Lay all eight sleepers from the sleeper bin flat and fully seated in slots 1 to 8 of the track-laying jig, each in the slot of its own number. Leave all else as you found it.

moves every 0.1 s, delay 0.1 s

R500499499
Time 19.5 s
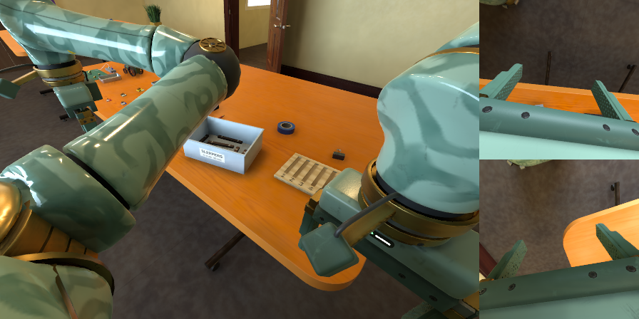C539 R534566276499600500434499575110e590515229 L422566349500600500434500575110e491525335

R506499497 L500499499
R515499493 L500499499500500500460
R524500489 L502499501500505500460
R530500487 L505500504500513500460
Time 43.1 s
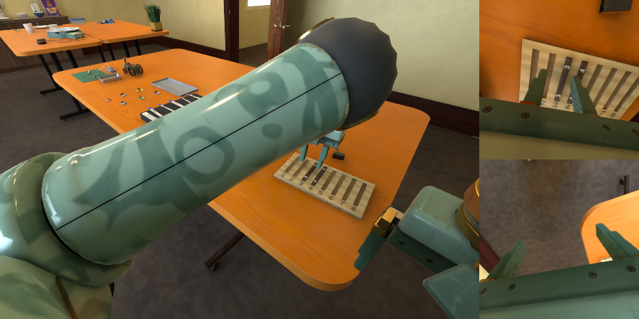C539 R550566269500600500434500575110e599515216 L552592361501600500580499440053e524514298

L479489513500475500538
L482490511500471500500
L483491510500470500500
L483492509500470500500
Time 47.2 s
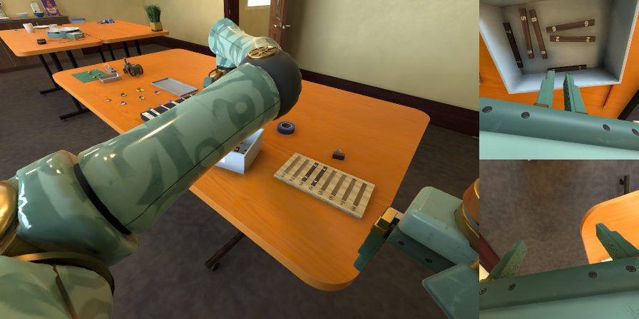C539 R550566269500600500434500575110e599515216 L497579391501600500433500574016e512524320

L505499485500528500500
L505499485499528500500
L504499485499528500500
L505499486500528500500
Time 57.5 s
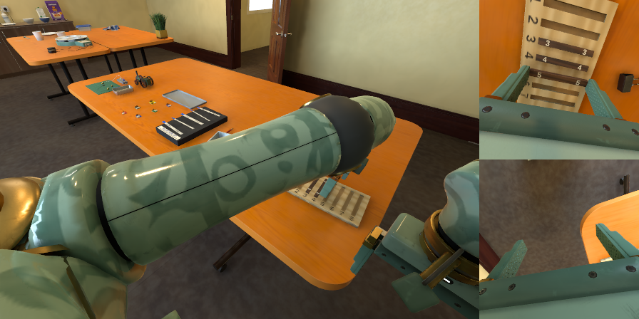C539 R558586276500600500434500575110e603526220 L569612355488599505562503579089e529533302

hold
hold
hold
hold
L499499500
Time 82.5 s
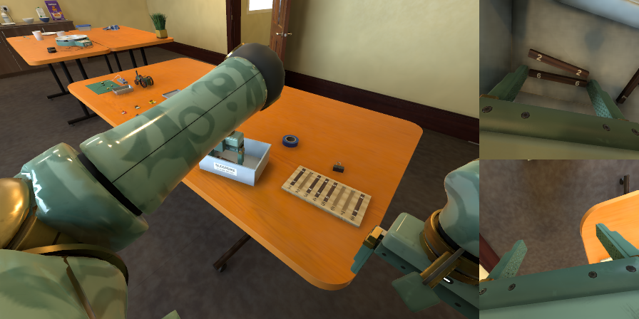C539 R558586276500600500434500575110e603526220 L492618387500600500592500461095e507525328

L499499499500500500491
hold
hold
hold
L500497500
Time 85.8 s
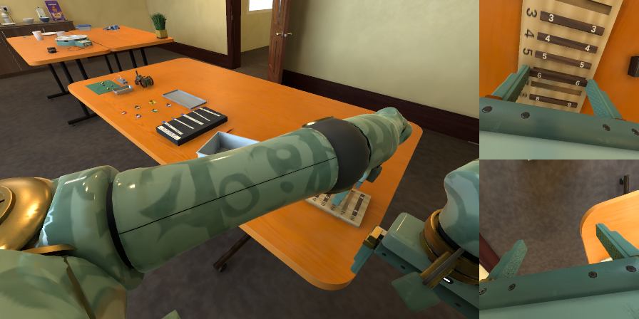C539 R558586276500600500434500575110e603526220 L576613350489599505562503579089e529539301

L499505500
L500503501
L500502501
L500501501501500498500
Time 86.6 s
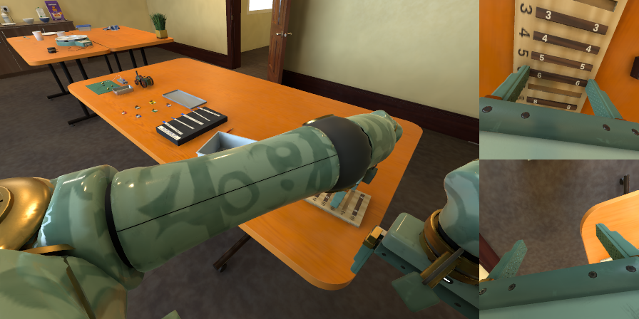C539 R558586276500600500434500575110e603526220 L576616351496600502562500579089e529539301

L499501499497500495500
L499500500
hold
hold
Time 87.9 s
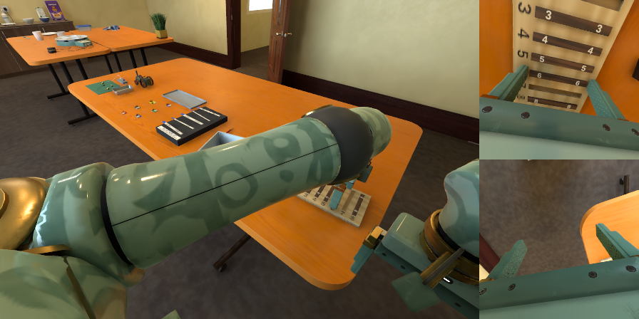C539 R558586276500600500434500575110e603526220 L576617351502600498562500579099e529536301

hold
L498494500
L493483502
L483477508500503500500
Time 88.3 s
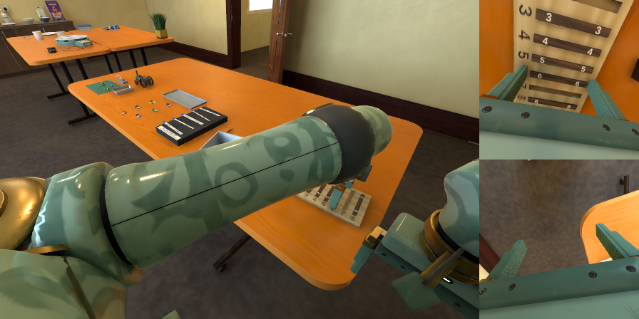C539 R558586276500600500434500575110e603526220 L575615351502600498562500579095e529535301

L468479515500510500500
L458483520500517501500
L454484522500522501500
L454485522500524501500e489478510
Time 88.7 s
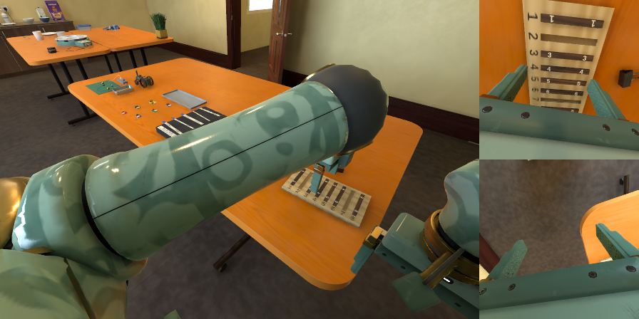C539 R558586276500600500434500575110e603526220 L562607358502600499575500567095e528524301

L454486522500524501500e488481511
L454485522500525501500e489485511
L455485521500525501500e490488510
L454487522500525501500e488490513
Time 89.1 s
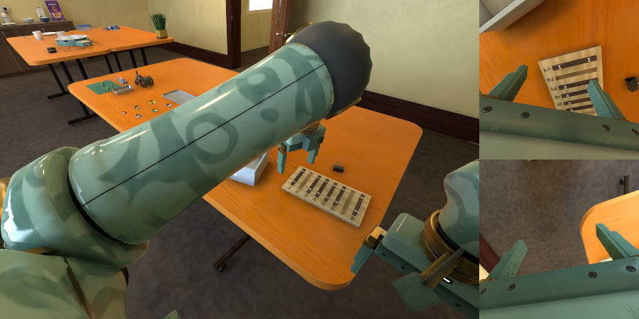C539 R558586276500600500434500575110e603526220 L543602368501600499593500536095e523516305

L454490523500525500500e487493515
L454494523500525500500e489500516
L452498523500525500500e489504517
L453500523500525500500e487505519
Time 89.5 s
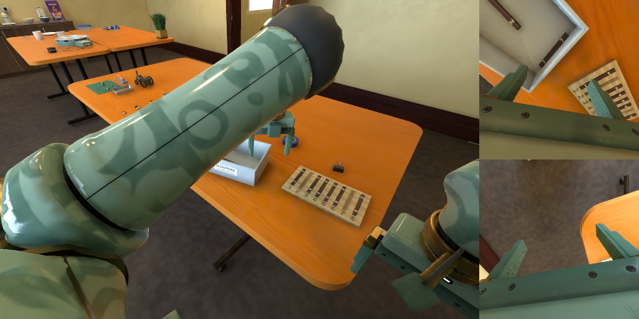C539 R558586276500600500434500575110e603526220 L524598378501600499600499500095e518513311

L453500523501525500500e483503522
L454502522501525501500e477498524
L456502521501524501500e473495524
L462501517500520500500e474497522
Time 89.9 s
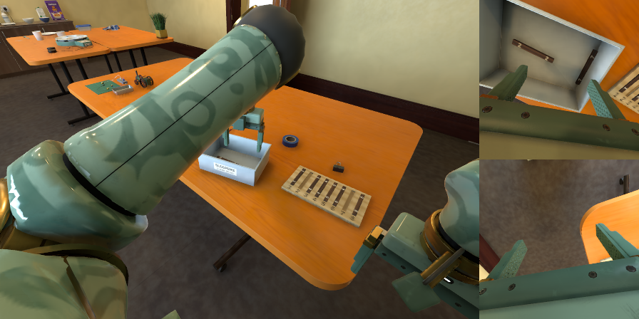C539 R558586276500600500434500575110e603526219 L504599387500600500594500465095e510514321

L470501514500516500500e481501516
L482500509500510500500e490503509
L492500504
L498499501501501500500
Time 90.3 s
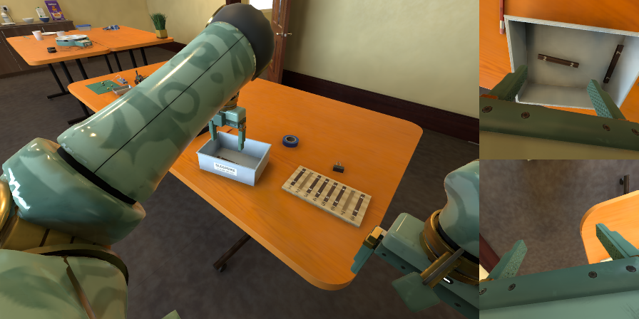C539 R558586276500600500434500575110e603526220 L494599393500600499585499447095e502514328

hold
hold
L500513499
L500526500e505520504
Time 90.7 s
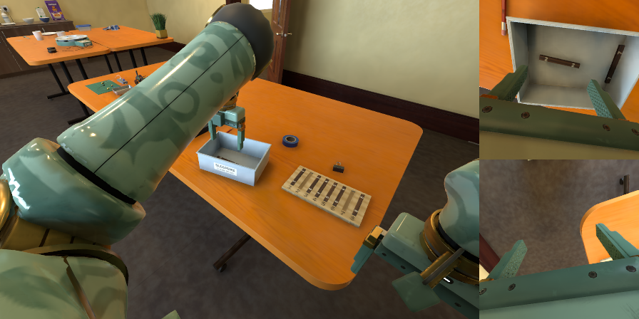C539 R558586276500600500434500575110e603526220 L494599393500600500585500447095e502514328

L499535500e506527505
L499535500e504526505
L499528499e502521504
L500519500e502516502
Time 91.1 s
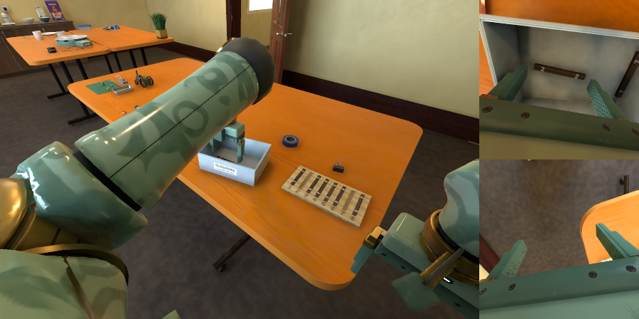C539 R558586276500600500434500575110e603526220 L493614393500600500585500447095e504523330

L500508500e502508500
hold
hold
hold
hold
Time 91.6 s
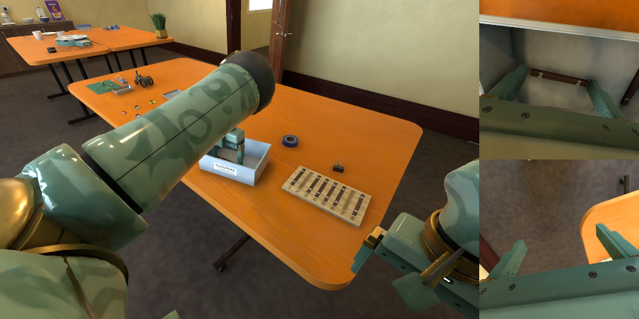C539 R558586276500600500434500575110e603526220 L493618393500600500585500447095e504528331

hold
L500500499
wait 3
L500499500500500500491
hold
hold
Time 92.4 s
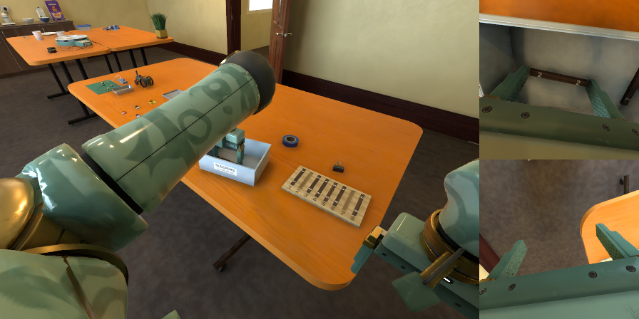C539 R558586276500600500434500575110e603526220 L494618393500600500585500447089e504528330

hold
L501493499
L504481497
L511471494501496500500
L520465491501490499500
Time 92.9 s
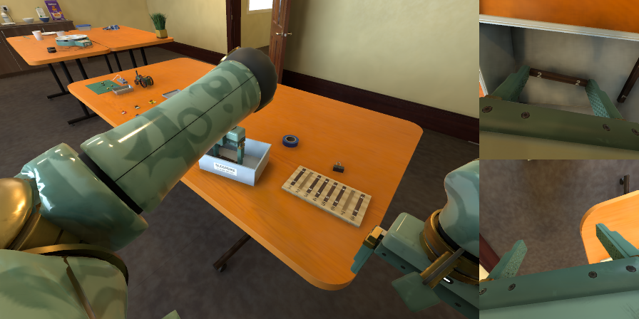C539 R558586276500600500434500575110e603526219 L494615392500600500585500447089e505525329

L527465488501482499500
L529467488502476499500
L532474487502473499500
L536480485502471499500
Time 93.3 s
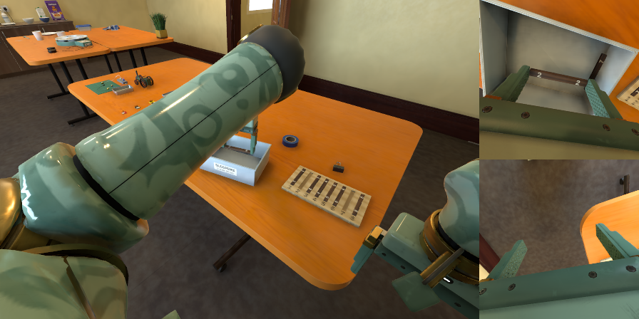C539 R558586276500600500434501575110e603526220 L504601388501600503595500468089e513518320

L538488484502471499500
L540494484502472499500
L540500484502472499500
L540504483503472500500e518516476
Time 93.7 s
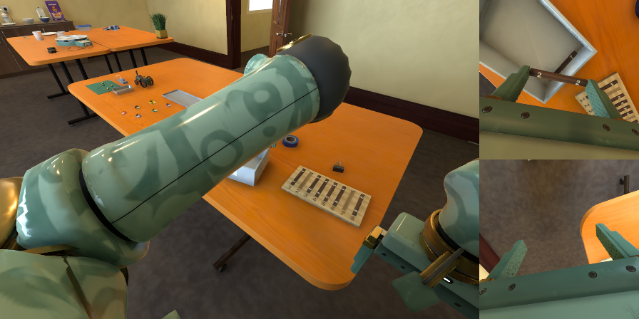C539 R558586276500600500434500575110e603526220 L520595382501600506600499510089e522520309

L539509483503472500500e515517479
L538514484503472500500e512519482
L536518485503471500500e508514489
L535520486502472500500e503507495
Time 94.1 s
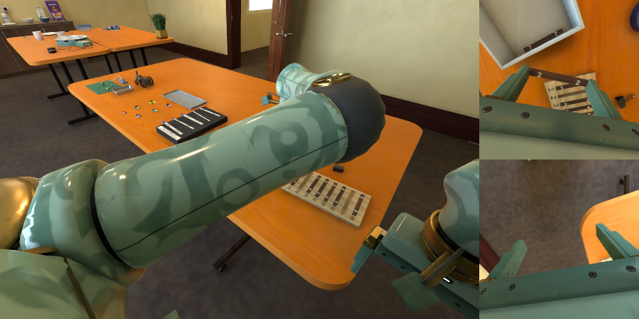C539 R558586276500600500434500575110e603526220 L537599375497600509587498549089e529528300

L534520486502475500500e501506499
L532520487502481500500e502513501
L525520489501489500500e501515501
L517519493e500514502
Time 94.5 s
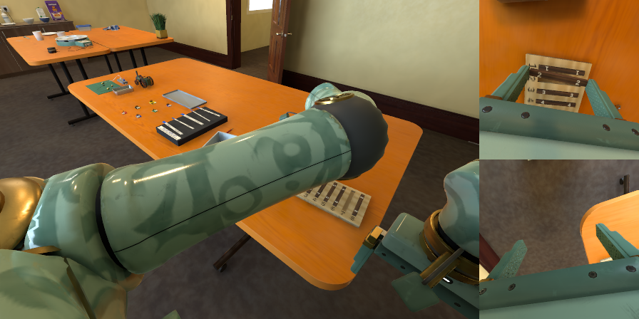C539 R558586276500600500434500575110e603526220 L551608369492599510565497576089e530532299

L508512497
L502505498
hold
L500499500
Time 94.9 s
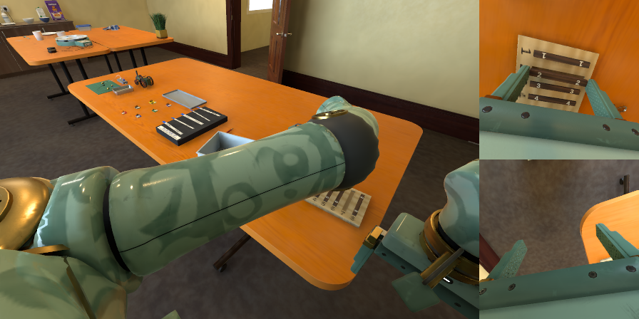C539 R558586276500600500434500575110e603526220 L556613367492599509562497579089e530536299

hold
hold
L500503500
L500506500500499500500
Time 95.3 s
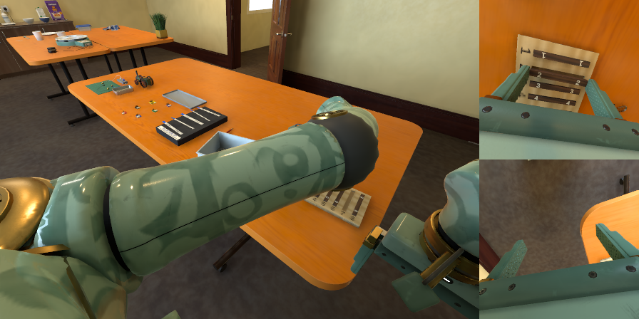C539 R558586276500600500434500575110e603526220 L556613367492599509562497578089e530536299

L500507501
L500504500
L499502499
L499501498499500500500
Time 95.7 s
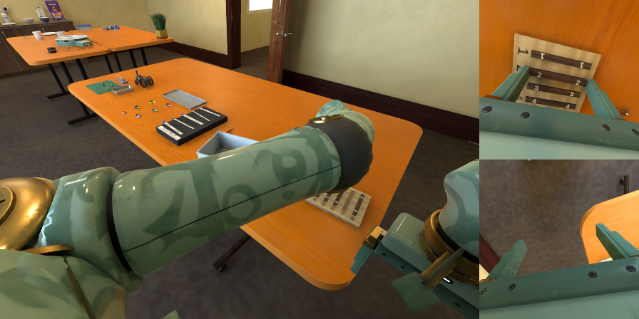C539 R558586276500600500434500575110e603526220 L556616367492599509561498579089e530538300

L499501499496500498500
L500501500494500495500
L500502500493500493500
L499502500494500493500
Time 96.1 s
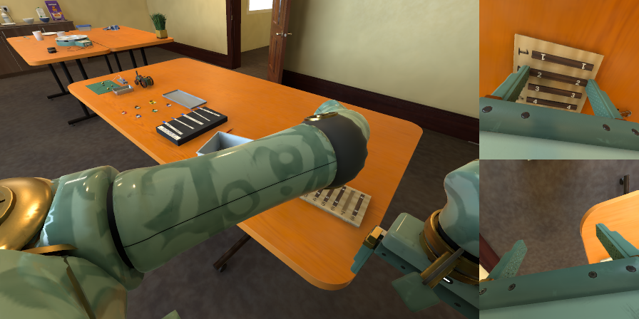C539 R558586276500600500434500575110e603526220 L556617367495600504561499579089e529538303

hold
L500500500499500498500
hold
hold
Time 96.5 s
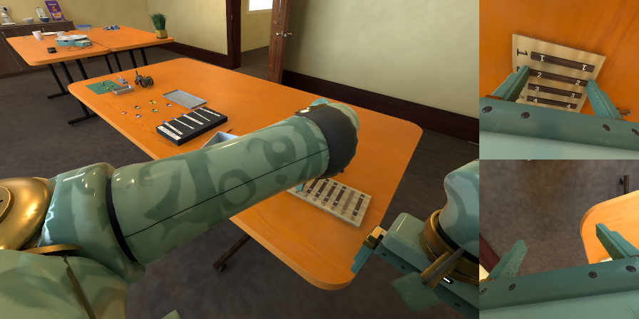C539 R558586276500600500434500575110e603526220 L556617367501600499561500579089e527537306

L500500500501500500510
L500500500501500500506
L500500499500500500500
hold
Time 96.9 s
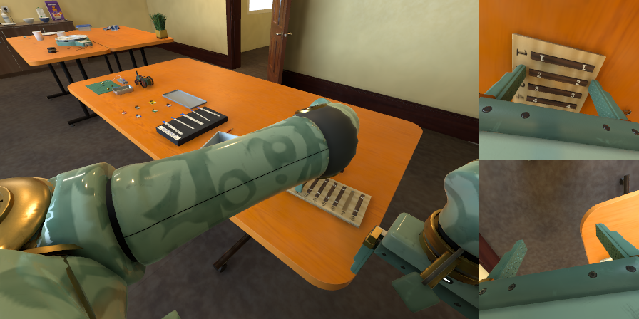C539 R558586276500600500434500575110e603526220 L556617367502600499561500579099e527537305

L499498500
L495487502
L488475504
L476467508500497500500
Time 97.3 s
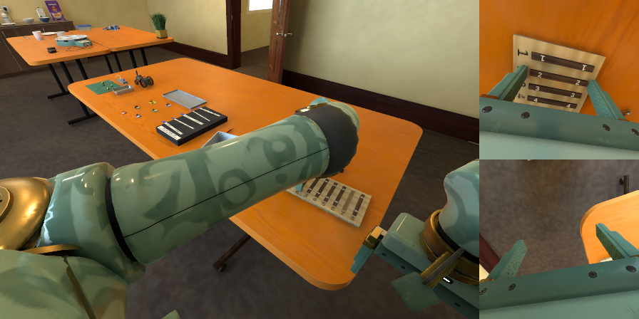C539 R558586276500600500434500575110e603526220 L555615367502600498561500579095e527536305

L464467513500494500500e494471502
L455470517501492500500
L452476518501491501500
L452485518500491501500
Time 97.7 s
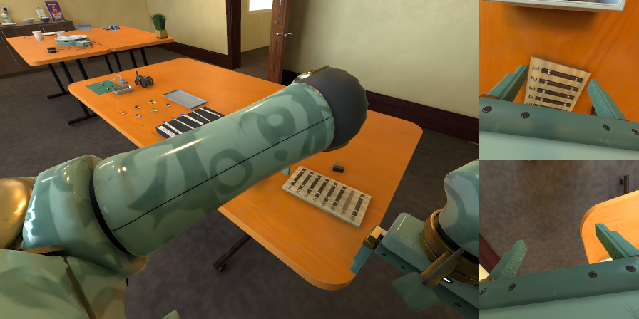C539 R558586276500600500434500575110e603526220 L542603372502600500556499583095e526525306

L454493518500491501500
L460499515500493501500
L471501510500495501500
L484501505
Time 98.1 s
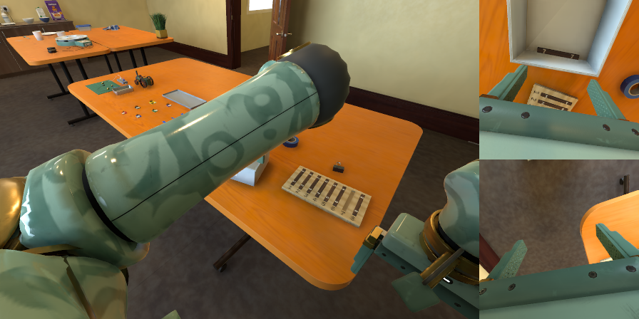C539 R558586276500600500434500575110e603526220 L524599380501600500545499589095e521521311

hold
L499499500501499500500
hold
L500499499500500500500
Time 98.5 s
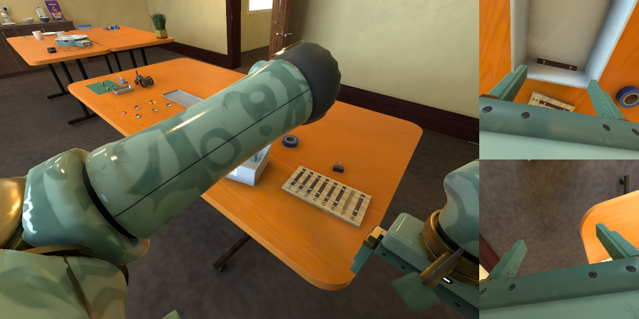C539 R558586276500600500434500575110e603526220 L519599382501600500543499590095e520522313

hold
hold
L500513498e500505502
L500527497e501512503
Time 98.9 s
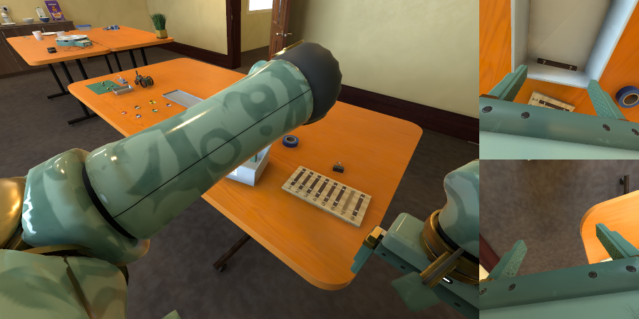C539 R558586276500600500434500575110e603526220 L520600382501600501543499590095e520522313

L500536498e501519506
L499537499
L499530500
L499520500
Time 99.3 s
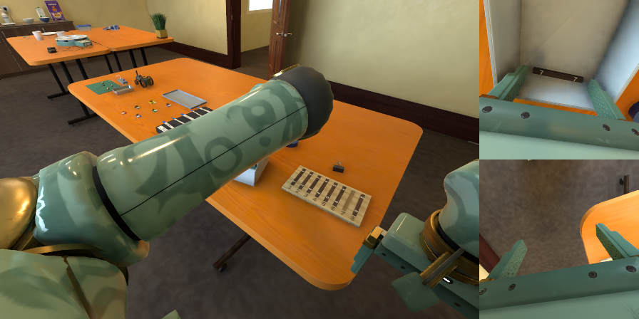C539 R558586276500600500434500575110e603526220 L519614381500600500543500590095e520528314

L500510500
hold
hold
hold
L500499499500500500491
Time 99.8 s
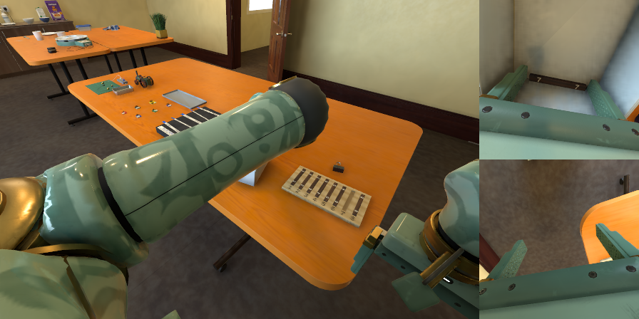C539 R558586276500600500434500575110e603526220 L519619381501600500543499590095e520532315

hold
hold
hold
L499492500
L498480501
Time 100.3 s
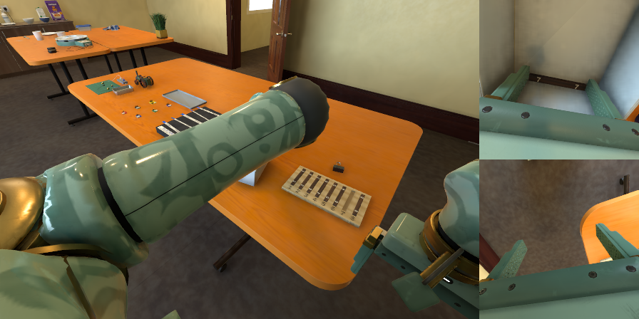C539 R558586276500600500434500575110e603526220 L520618381501600500543500590089e521532315

L497466501
L497456500
L502452497
L512454493499502499500e499472490
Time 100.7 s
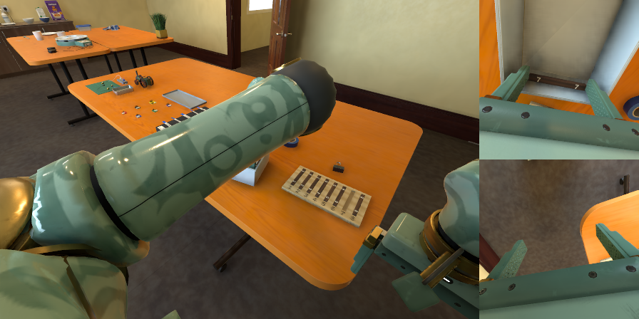C539 R558586276500600500434500575110e603526220 L519606381501600501543499590089e521525313

L524466486498503498500
L535480481497504498500
L542492477497504498500
L546497476498504498500
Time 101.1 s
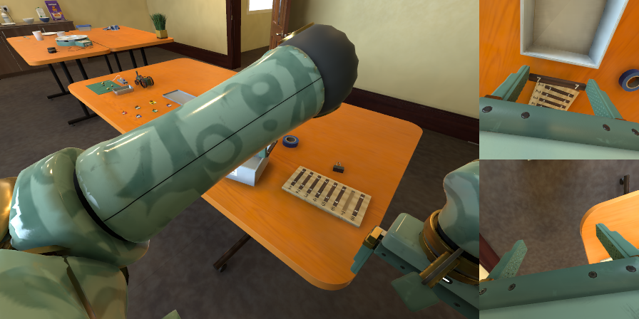C539 R558586276500600500434500575110e603526220 L528592376503600499546500589089e522517308

L545499475498504497500
L546500475498505497500e508503486
L545500476498505497500
L546499476498504497500
